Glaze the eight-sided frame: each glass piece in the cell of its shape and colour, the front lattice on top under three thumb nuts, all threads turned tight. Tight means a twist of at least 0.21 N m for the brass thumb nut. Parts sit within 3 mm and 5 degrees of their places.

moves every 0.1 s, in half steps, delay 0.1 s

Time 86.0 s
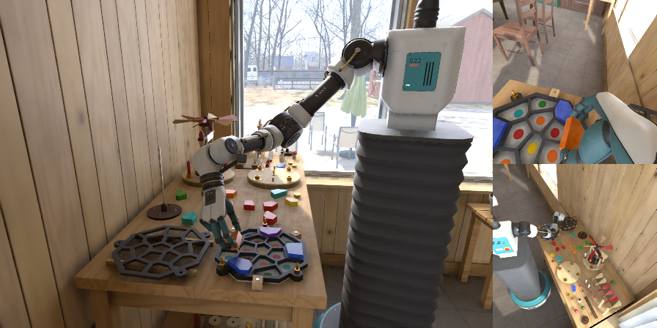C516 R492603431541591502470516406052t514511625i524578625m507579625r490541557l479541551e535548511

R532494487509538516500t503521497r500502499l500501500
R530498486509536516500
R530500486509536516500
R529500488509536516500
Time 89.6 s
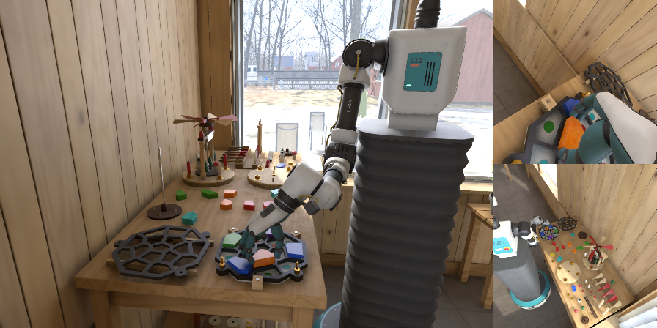C516 R510611421501600503402501480052t515511625i524577625m506579625r490543556l478542551e577566493

hold
Rt501511499i499495499m500494499
Rt501500500i499500500m500499500
Rt500498500i500502500m500502500
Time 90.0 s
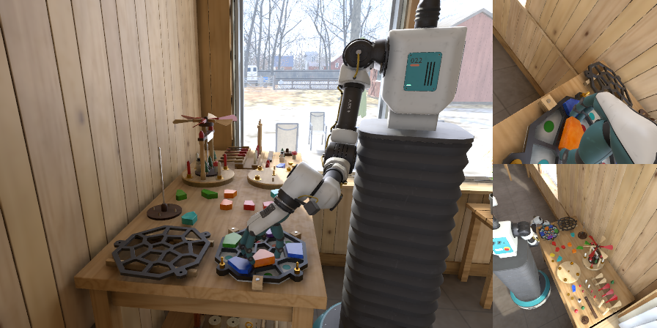C516 R510611421501600503402501480053t514510624i524578625m506579626r490543556l478542551e577566493

R500494502t500496500i500504500m500504500
R499486506t500495500i501510500m500509500r500499502l500499501
R493480513t500497500i500511500m500507500r500497503l500500503
R477482538500502500500t501500500r500498506l500499503
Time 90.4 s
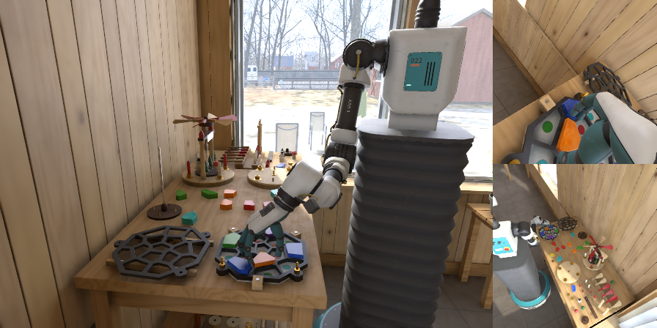C516 R509610421500600503402501480064t515505625i524584626m506585626r490542557l478541552e577566493

R461490565502504500500t500501500i499502500r500499504l501498506
R445496588t500501500i500499500r500500503
R437496598502504500500t500501500i500498500m500499500r500500502l500500503
R433496606r500500502l500500502
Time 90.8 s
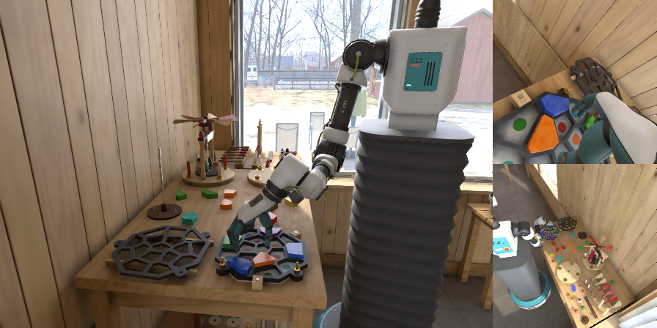C516 R500609436500600504402501482067t515506624i524588625m506587626r490540562l479539558e568566506

R433496606502504500500r500500502
R433496606502504500500r500500502
R434494602r500500502
R434494602502504502500
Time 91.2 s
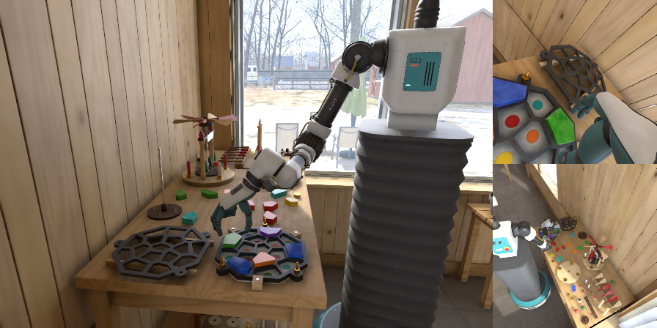C516 R487608456501600505401501484066t515506624i524587625m506587626r490540565l478539559e554560527

R433496604502506502500r500500501
R433496604
R433496604500504500500
R433496604502504500500
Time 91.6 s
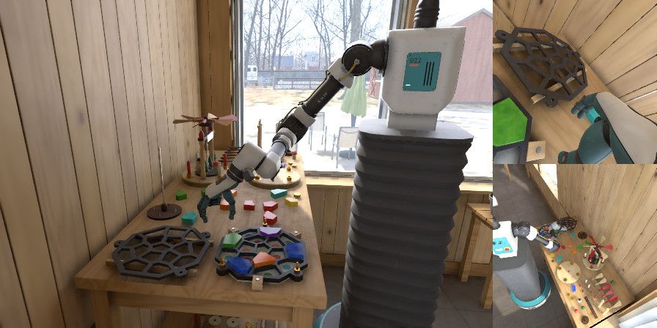C516 R475608473500600505401501487065t515506624i524587625m506587626r490540566l478539559e544550541

R434496602502504500500
R434496602502504500500
R434494602502504500500
R433494604502506500500
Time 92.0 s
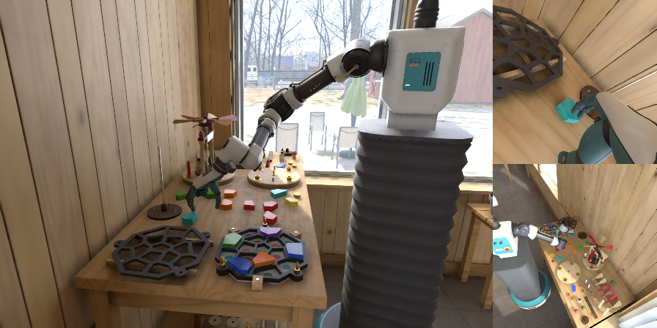C516 R462608493500600506401501489065t515507624i524587625m506587626r490540566l478539559e533531553

R431494603
R431494603502504502500
R434494602502504502500
R435494604502506500500
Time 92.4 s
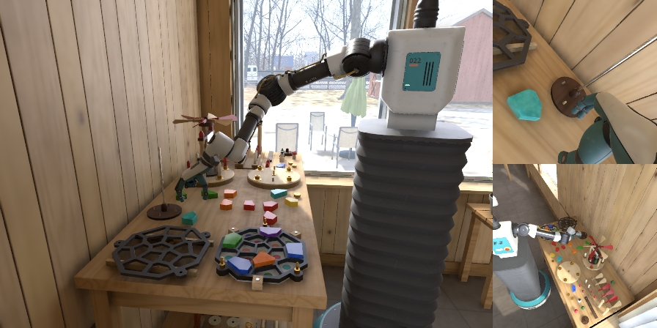C516 R447608515500600507400500493065t515507624i524587625m506587626r490540566l478539559e525514556

R436494602502504500500
R442494593502504500500
R451494581
R466494560502502502500
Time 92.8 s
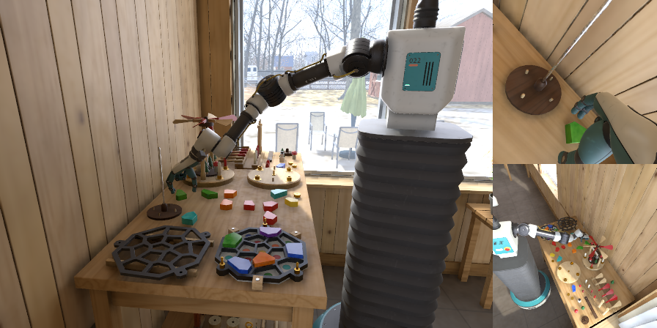C516 R435608533500600507400501495065t515507624i524587625m506587626r490540566l478539559e526517555

R479496540502502502500
R492496519
hold
hold
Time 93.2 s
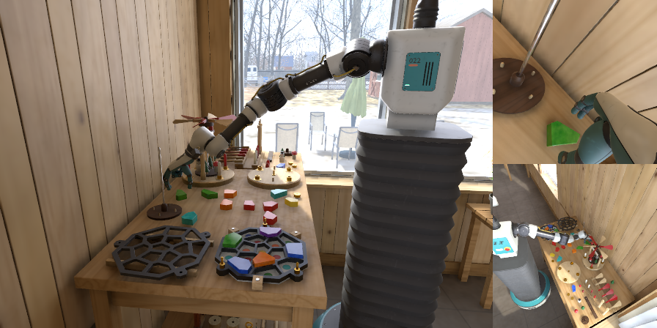C516 R432608539500600508400500496065t515507624i524587625m506587626r490540566l478539559e526520553

hold
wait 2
R507490495
hold
R507490495
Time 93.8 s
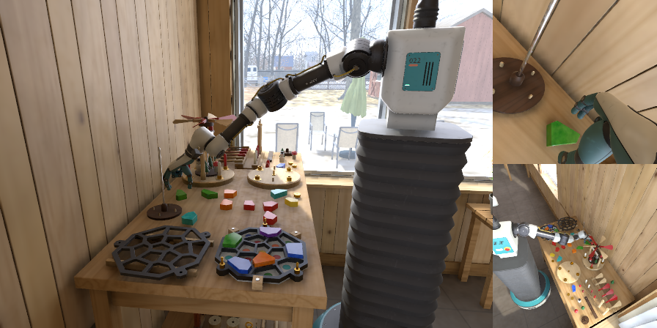C516 R432608539500600508400500496065t515507624i524587625m506587626r490540566l478539559e526520554

hold
hold
Rt500501500i500499500m500499500
R506498499t500505500i500495500m500495500
R508504500502500500500
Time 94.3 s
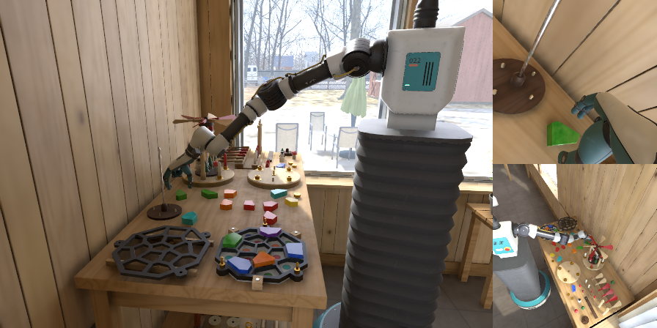C516 R432608539500600508400500496063t515508624i524586625m506585626r490540566l478539559e526519554

R508508500t500504500i500495500m500495500
R506510499t500504500i500495500m500495500
R505508497t500504500i500495500m500494500
R505510497t500504500i500495500m500494500
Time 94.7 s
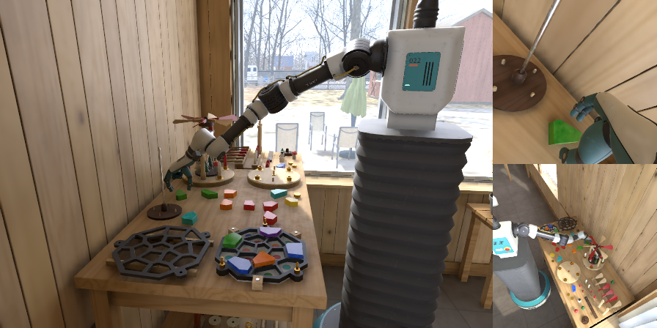C516 R432610539500600509400500496052t515512624i524580625m506580626r490540566l478539559e527522553

R504512499t500504500i500495500m500494500
R504514499t500504500i500495500m500494500
R507512497t500504500i500495500m500494500
Rt500504500i500495500m500494500
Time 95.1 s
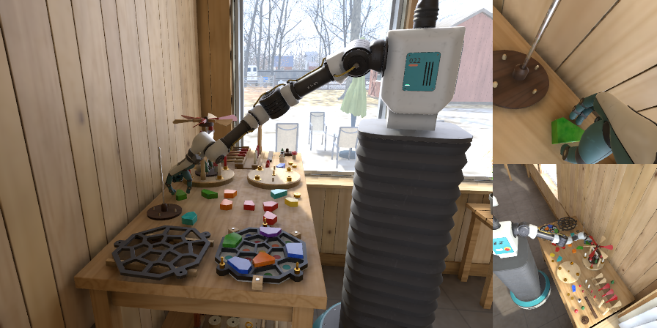C516 R432614539500600509400500496041t515517625i524574625m506572626r490540566l478539559e528527550

Rt500504500i500495500m500494500
Rt500501500i500495500m500500499
Ri500495500
Rt500499500i500494500
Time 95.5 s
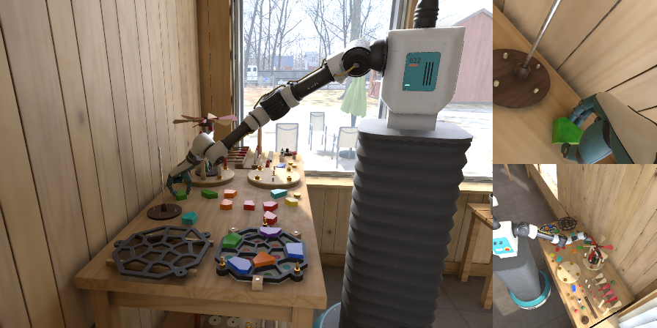C516 R432614539500600509400500496035t515519625i524568626m506569625r490540566l478539559e528528549

Rt500506499i499498499m500496499
Rt501512498i499497499m500493499r500500497l501500498
Rt501515498m500493499
R505486497t501513498i499495499r500500497l501501497
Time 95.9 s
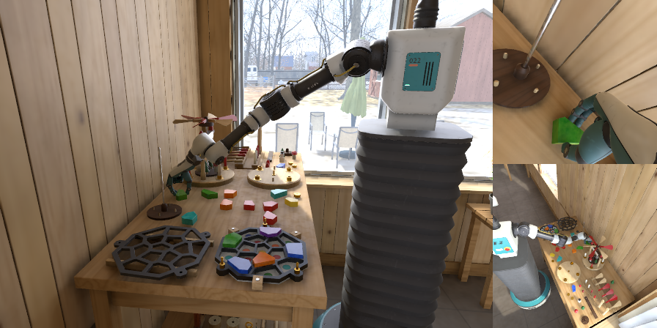C516 R432614539500600509400500496031t515521624i524567626m506567625r490540564l479539558e528528549

R505470497i499494499m500494499r500500497
R508454481500496500500i499493498m500493498r500500497l500500498
R518446455500490500500r500500497l500500498
R532452421500482500500t500513497r500500497l500500498
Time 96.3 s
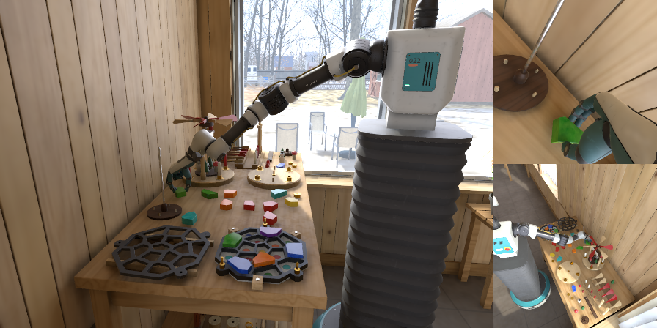C516 R433608536499600509400500493031t515521625i523567626m507566626r490540560l479540555e526519554

R542464397500476500500t500515497i500493498m499493497l500501498
R547478383500474500500r500501497l500501498
R548486380500472500500m499492497l500501498
R548490380500472500500l500501498
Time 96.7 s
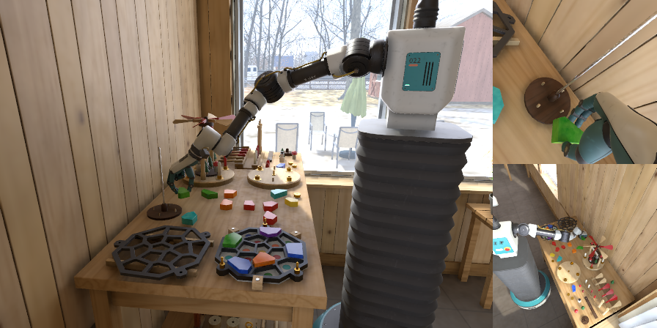C516 R440604515497600509403499477030t515521624i524567625m506566625r490541557l478541552e523512554

R550492380500470500500
R551494382500470500500r499501499
R557494384498468498500
R561494385498468498500
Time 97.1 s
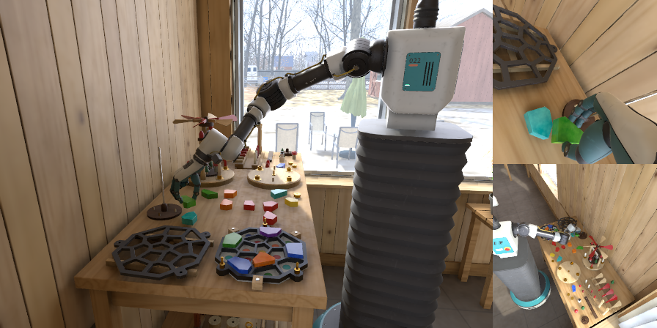C516 R449604493496600508409500459030t515521624i524567625m506566625r490542556l478542551e526522552

R564494387498468500500r500502499
R568496390500466500500
R571496393500466500500
R574496398500466500500
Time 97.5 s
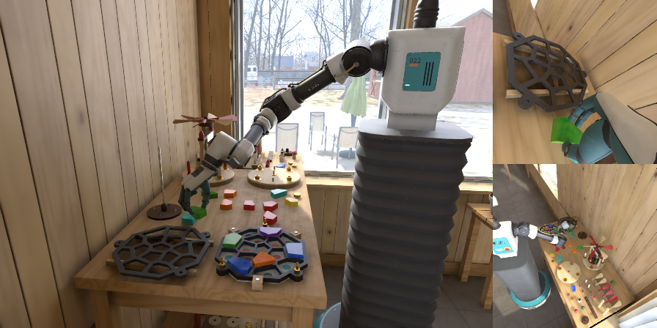C516 R462604472495600507420500440030t515521624i524567625m506565625r490543555l478542551e531535546

R578498399500464500500
R582498402500464500500
R584498402500464500500
R585498404500464500500
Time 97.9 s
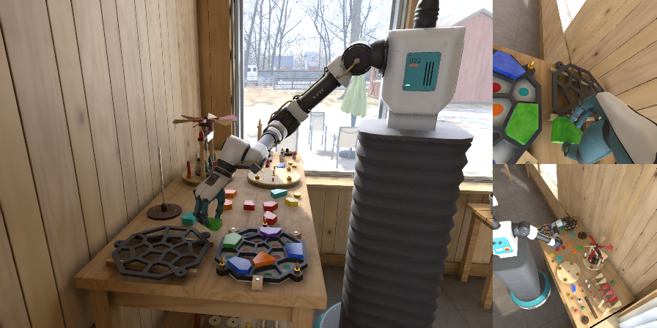C516 R474604456493600506434500425030t515521624i524567625m506565625r490543555l478542551e537544539

R585498404498462500500
R585498406498462500500
R585496406500464500500
R585496404500464500500
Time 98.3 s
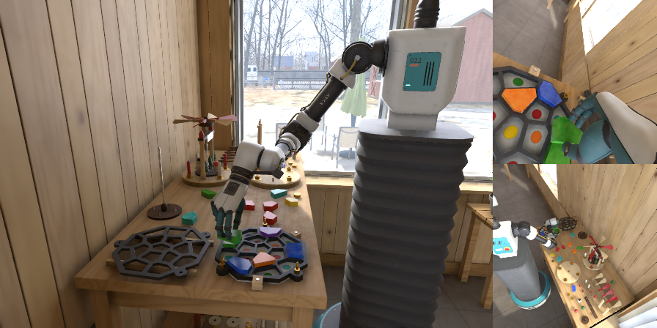C516 R492604436492600504456500410030t515521624i524566625m506565625r490543555l478542551e548557524

R585496404500464500500
R582498410500464500500
R574500418500468500500
R560502436500474500500
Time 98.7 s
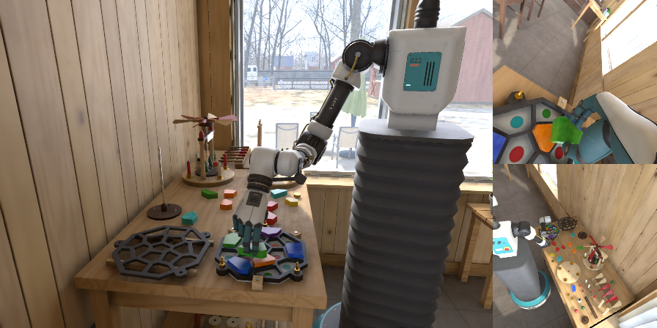C516 R506604420491600502476500403030t515521624i524567625m506565625r490543555l478542551e556562511

R540508458500484500500
R524508477498490500500
hold
hold
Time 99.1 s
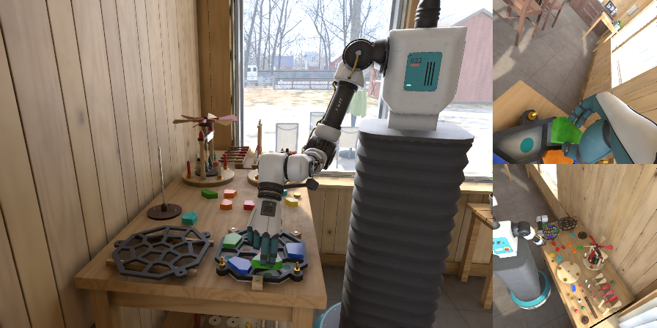C516 R513606412491600501486500401030t515521624i524567625m506565625r490543555l478542551e562564502

R502496500
hold
R502496500502500500500t502515497i499493498m500493497
R502498500502490502500
R500500500502482502500
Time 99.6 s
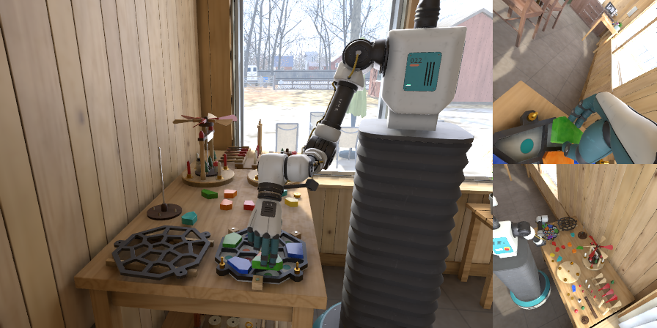C516 R513606412491600501488500401030t515521624i524566625m506565625r490543555l478542551e562564502

R500508502502484500500
R500512502
R502514500
R502510500
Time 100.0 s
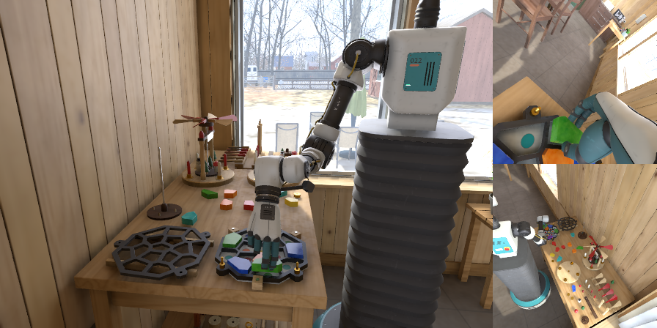C516 R512609412491600502495501400030t516521624i524566625m506565625r490543555l478542551e560563501

R504506501
R502504500
hold
R502498500
